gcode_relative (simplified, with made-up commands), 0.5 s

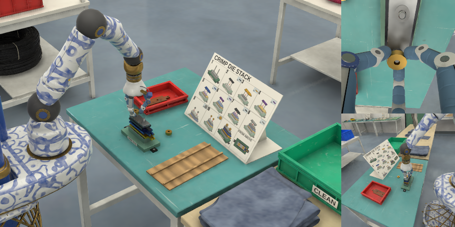R 451 31 123, 1 -1 -100, -91 42 -1, 23, tips 0 -20 146, 16 9 145, -18 12 146. Base. Camera -522 -1467 1279, 51 66 -55, 80 -60 1

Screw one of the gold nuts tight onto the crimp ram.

G91 G1 X0.1 Y0.1 Z0.5 A0.7 B-0.2 C-61.7 S7.5
M100 (thumb) 0.0 4.5 -1.6
M100 (index) -6.0 -3.0 -2.1
M100 (middle) 5.0 -4.8 -2.5
